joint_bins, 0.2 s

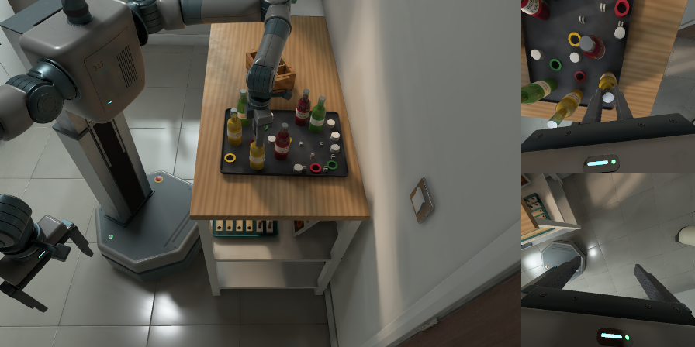R joints 6 101 6 114 105 -96 24, 415 -552 1150, 0 0 -100, 0 -100 0, 128. L joints 95 33 -97 110 -87 84 120, 556 125 1015, 0 0 -100, 68 -73 0, 24. Torso joints 762. Base. Camera 903 -629 1941, -24 54 -80, 89 45 4

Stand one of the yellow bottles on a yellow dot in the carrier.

129 128 128 128 128 128 128 255 136 134 133 132 137 135 126 28 128 128 128 128
